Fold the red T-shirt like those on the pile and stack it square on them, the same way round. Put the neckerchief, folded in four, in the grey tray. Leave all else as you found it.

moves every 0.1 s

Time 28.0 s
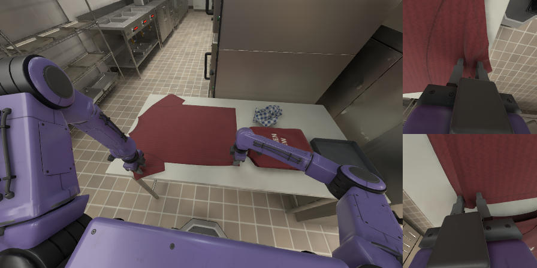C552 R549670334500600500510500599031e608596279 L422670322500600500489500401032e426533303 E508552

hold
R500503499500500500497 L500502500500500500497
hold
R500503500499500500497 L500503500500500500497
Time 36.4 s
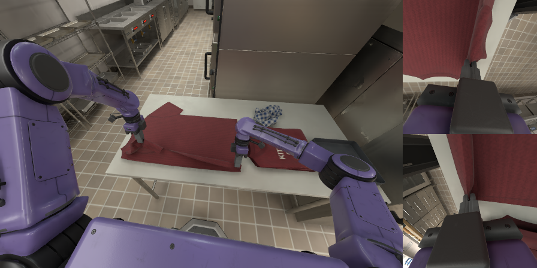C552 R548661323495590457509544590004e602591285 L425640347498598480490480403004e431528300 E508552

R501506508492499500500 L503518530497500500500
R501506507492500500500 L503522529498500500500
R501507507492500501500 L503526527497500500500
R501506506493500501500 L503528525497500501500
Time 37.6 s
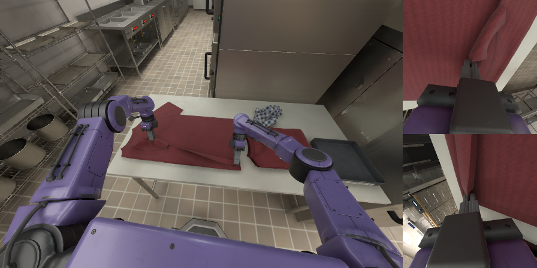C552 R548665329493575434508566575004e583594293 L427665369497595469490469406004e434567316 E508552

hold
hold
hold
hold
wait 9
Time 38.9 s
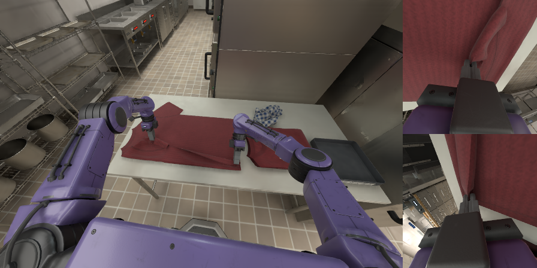C552 R548665329493575434508566575004e583594293 L427665369497595469490469406004e434567316 E508552

R501500500500500500528 L500500500500500500536
hold
hold
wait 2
R500499500
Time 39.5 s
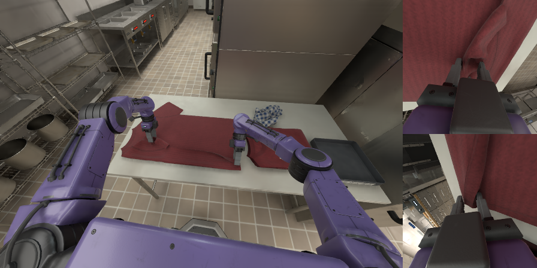C552 R549665329493575434508566575032e583594293 L427665369497595469490469406040e434567316 E508552

R500498500
R500497500
hold
hold
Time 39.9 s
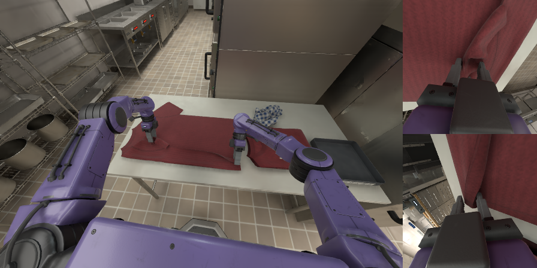C552 R549664329493575434508566575032e584594293 L427665369497595469490469406040e434567316 E508552

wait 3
R500500507502500500500 L500499507504500500500
R501500515504500500500 L501498514507500500500
R501498523508500499500e490499503 L502494521512500500500
R502495527512500499500e498497501 L502491523514500499500
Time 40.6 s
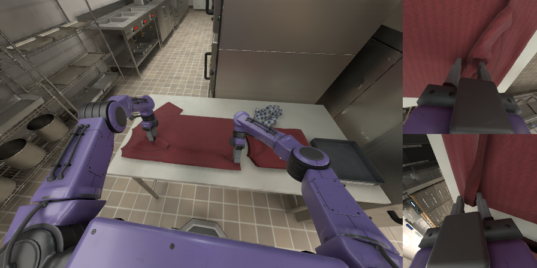C552 R549664333493578437508563577032e581594294 L428665373498597475490475404040e434566316 E508552

R502490525516500499500 L502486521514500499500
R503485522518500498500 L502482518512500499500
R503480518519500498500 L502478513510500499500
R502477516519500498500 L502476509508500499500
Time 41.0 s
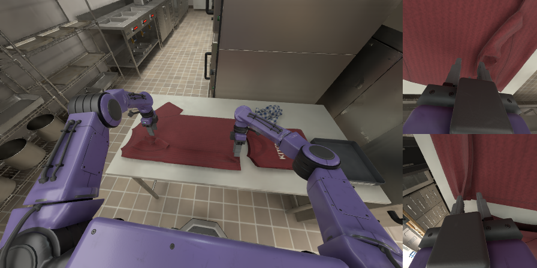C552 R549660341495589454509546588032e587590293 L428659379499600490490490401040e434558315 E508552

R503476514519500498500 L500475505506500499500
R504475512519500498500 L500475501505500500500e501474493
R507474511519500498500 L499475498e503474491
R510473510519500499500e529488487 L500474496503500500500
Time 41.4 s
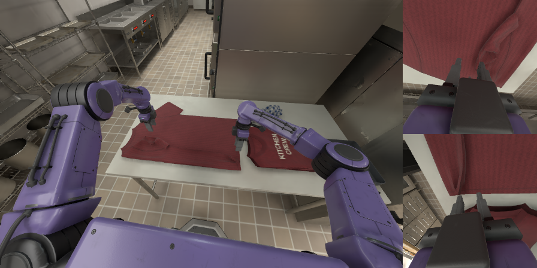C552 R551653345497596472510528596032e597584290 L428652380499600497490497401040e434549312 E508552

R511473509518500499500e527489486 L500474494
R511475506516500499500e525491485 L500476493502500500500
R509478504513500499500e519493488 L499481493
R508483503509500499500 L499485494501500500500
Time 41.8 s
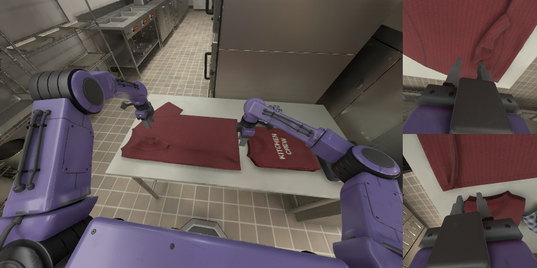C552 R554643348499600495510505599032e606580285 L428642378499600500490500401040e434541309 E508552

R505490502505500499500
hold
hold
hold
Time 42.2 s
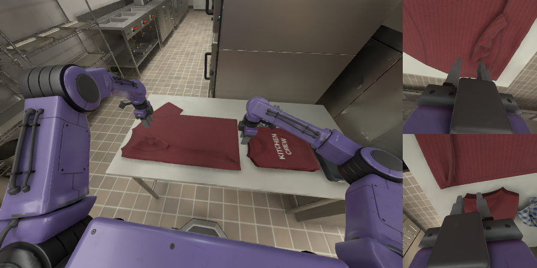C552 R556640349500600500510500599032e608580283 L428640377499600500490500401040e433539308 E508552

hold
R498504492500500500494 L501502491500500500494
R495509483 L502504482
R492516474500500500494 L502509471500500500494
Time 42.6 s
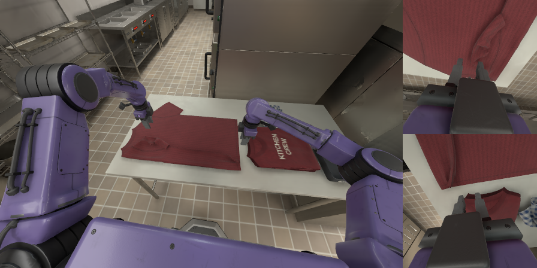C552 R555642347500600500510500599026e609580282 L428641375500600500490500401034e434537307 E508552

R490520468 L503513466
R490524467500501500494e511510489 L503518463500500499494
R490525468e510512489 L503521465
R492526472500500500495e508513490 L502523469500500500494
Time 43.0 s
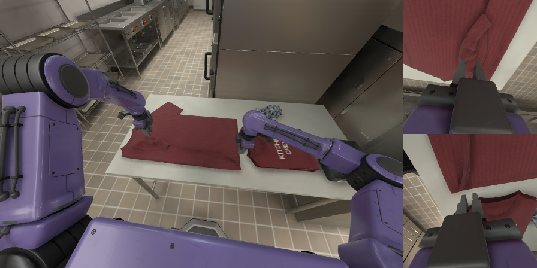C552 R552649336500600500511500599014e612582279 L429646363500600500490500401022e433532304 E508552

R494526475e506513491 L501525473
R496527478500500500497 L500527476500501500494
R497527481 L499529479
R498527485 L498530483500500500497
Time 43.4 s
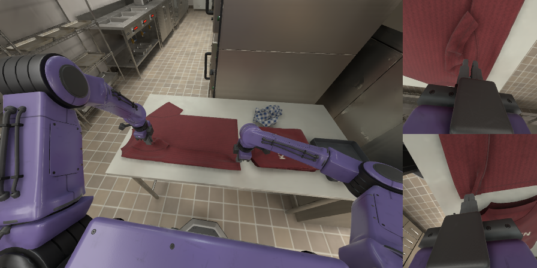C552 R550657329500600500511500599000e614587276 L429654355500600500489500401010e433533305 E508552

R498525489 L498530487500500500500
R499521492 L499526491500500500497
R499515495 L500521494
R500509497 L500512496
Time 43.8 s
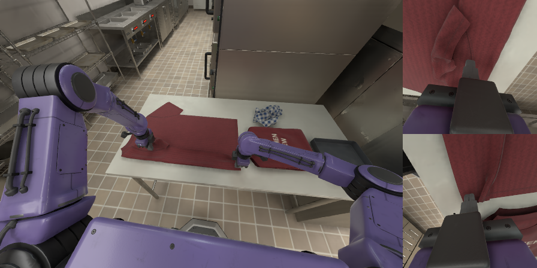C552 R549666324500600500511500599000e614590275 L429665351500600500489500401000e432538307 E508552

hold
L500501499
hold
hold
hold
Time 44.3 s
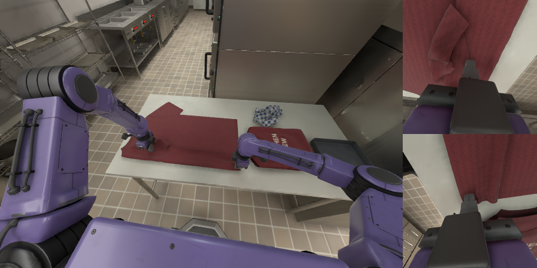C552 R549667324500600500511500599000e614590275 L429667350500600500489500401000e432539308 E508552

R500500502 L500500504
R501500503 L501500508
R501500506e498504501 L501500513
R501500508 L502500516
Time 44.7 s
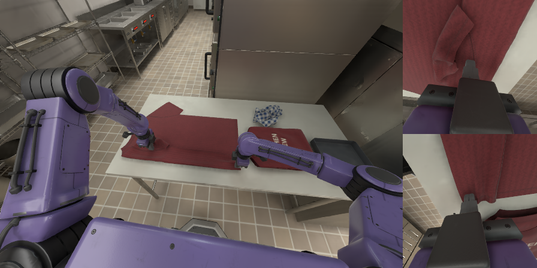C552 R550667326500600500511500599000e614590276 L429666353500600500489500401000e432540308 E508552

R501500510 L502500518
R501500510 L502500519
R501500510 L502500520
R500500510 L502500519
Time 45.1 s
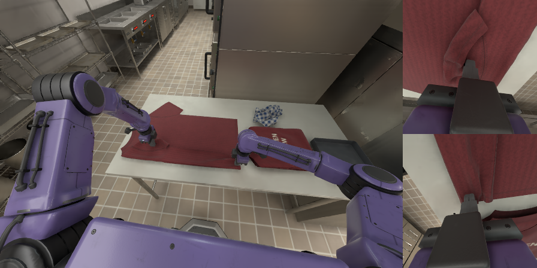C552 R550667329500600500511500599000e613591277 L430666360500600500489500401000e433543310 E508552

R501500511 L502500519
R501500512 L502500519
R502500512 L502500519
R501499512 L502500519
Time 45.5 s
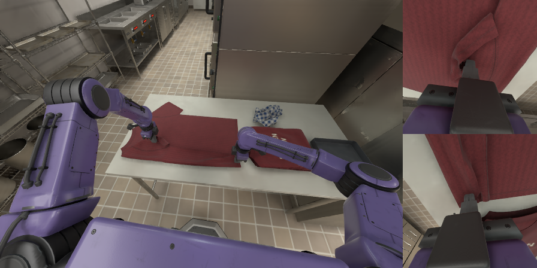C552 R550667333500600500511500599000e611590278 L431666366500600500489500401000e433547312 E508552

R502499512 L502500519
R501499512 L502500519
R501500513e494505503 L502500520501500500500
R501501514e493504504 L502500521502500500500
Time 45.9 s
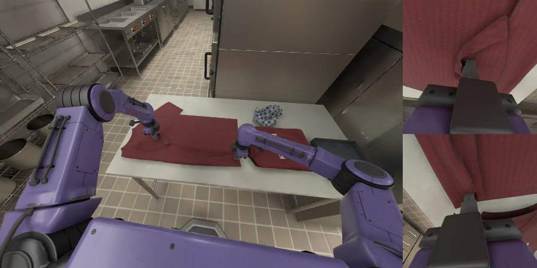C552 R551667337500600500511500599000e609591280 L431667373500600500489500401000e434552313 E508552

R502501514e493504504 L502501523503500499500
R502501515 L503501524504500499500
R501501516 L503501525
R501501516 L503501524504500500500
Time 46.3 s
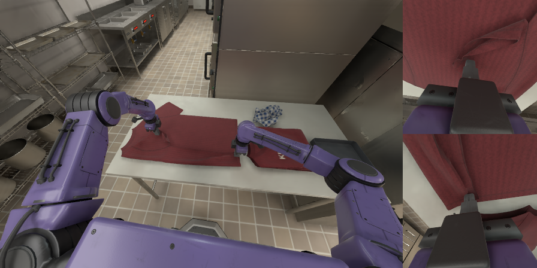C552 R551667343500600500511500599000e606592282 L432667382501600504489504401000e434557315 E508552

R502501517 L502501523504500500500
R502501516 L502501521504499500500
R502501515 L502500518504499500500
R501500513 L502500514503500500500
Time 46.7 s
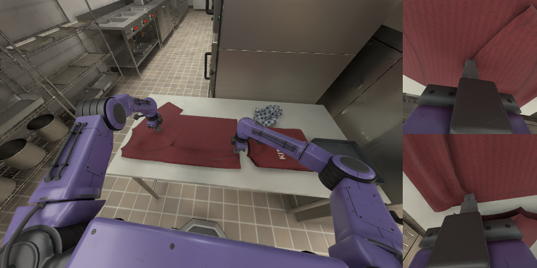C552 R552668348500600500511500599000e603592284 L433667388501600508490508401000e435563316 E508552

R501499512 L501499510
R501498511 L501498506502500499500
R501495510500500500500 L500495504
R501491509 L499491503501500500500
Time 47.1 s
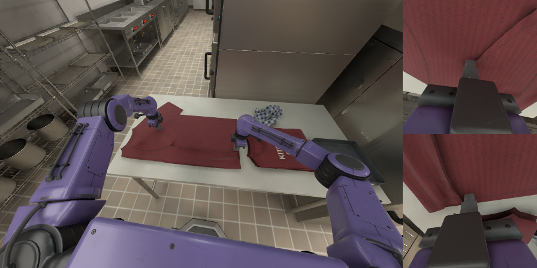C552 R552667352500600500511500599000e600591286 L433667391501599510490510401000e435565316 E508552

R501487508e497498503 L499487503
R501484508 L499483502
R501481507 L499481501
R501478507 L498478501
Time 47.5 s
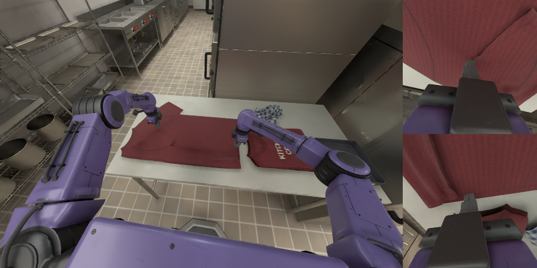C552 R553661355500600500511500599000e599590287 L433661392501599511489511401000e435561315 E508552

R501477506 L498479500e502485498
R501479505 L498479501
R500482504 L499483500
R500487502 L499487500
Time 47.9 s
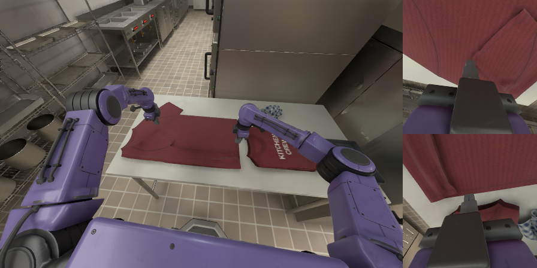C552 R553654357500600500511500599000e599586288 L432654392501599511489511401000e435556314 E508552

R500492501 L500492500
hold
hold
hold
hold
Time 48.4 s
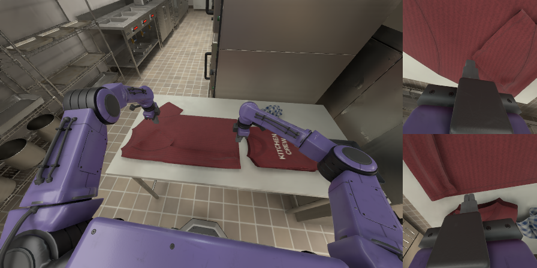C552 R553653357500600500511500599000e600585288 L432653392501599510489510401000e435555314 E508552

B506500500
B516500501
B529500502
B540500503
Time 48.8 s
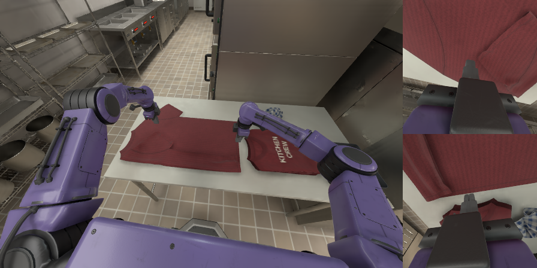C552 R553652358500600500511500599000e600585288 L432652393501599511489511401000e435555314 E508552

B551500503
B558500504
B563500505
B566500505
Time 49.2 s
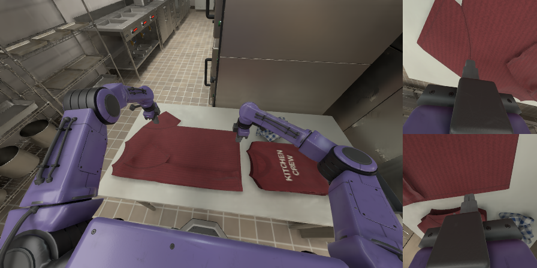C552 R553653357500600500511500599000e599585285 L432653392501599510489511401000e435555311 E508552

B567500505
B565500505
B561500505
B555500504
